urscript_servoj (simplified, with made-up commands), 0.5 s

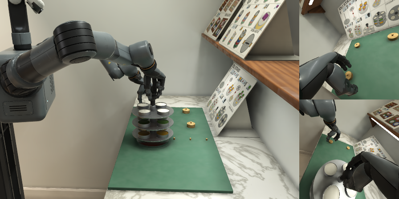R joints 109 70 -98 123 91 -40 31, 537 -32 217, -1 0 -100, 66 75 -1, 28, tips 15 25 123, 26 70 125, 6 69 124, -13 41 58. L joints 100 83 -118 128 49 -64 110, 556 264 101, 0 0 -100, -87 -50 1, 56, tips 17 -10 124, 27 -82 125, 6 -83 124, -13 -41 66. Torso joints 652. Base. Camera 344 -1139 561, 15 94 -31, 99 -16 0
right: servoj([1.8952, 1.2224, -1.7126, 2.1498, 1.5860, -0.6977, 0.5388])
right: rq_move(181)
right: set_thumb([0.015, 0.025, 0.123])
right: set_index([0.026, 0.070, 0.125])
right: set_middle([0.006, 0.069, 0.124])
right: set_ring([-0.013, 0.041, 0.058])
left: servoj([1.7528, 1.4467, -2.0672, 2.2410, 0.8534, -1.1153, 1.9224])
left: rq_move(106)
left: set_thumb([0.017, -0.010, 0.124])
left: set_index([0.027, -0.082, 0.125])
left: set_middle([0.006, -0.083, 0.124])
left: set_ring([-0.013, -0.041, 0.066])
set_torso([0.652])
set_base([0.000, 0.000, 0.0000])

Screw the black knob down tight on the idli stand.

right: servoj([2.0392, 1.0313, -1.8237, 2.2031, 1.2334, -1.1592, 1.7598])
right: rq_move(220)
right: set_thumb([0.019, 0.043, 0.118])
right: set_index([0.025, 0.061, 0.122])
right: set_middle([0.006, 0.062, 0.122])
right: set_ring([-0.013, 0.042, 0.057])
left: servoj([1.7508, 1.4468, -2.0680, 2.2385, 0.8517, -1.1120, 1.9219])
left: set_thumb([0.017, -0.010, 0.123])
left: set_index([0.026, -0.082, 0.125])
left: set_middle([0.006, -0.083, 0.125])
